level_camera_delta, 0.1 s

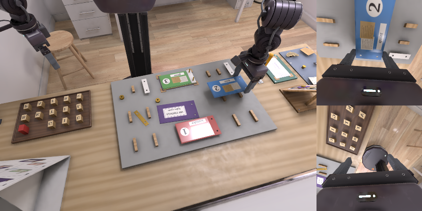R -421 445 509, 0 100 0, -67 -1 74, 110. L 334 559 471, 0 100 -1, -25 0 97, 81. Base. Camera 629, -2 84 54, 100 2 0

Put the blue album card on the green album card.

R500500500500500500500 L446492519500500500495 B500500500
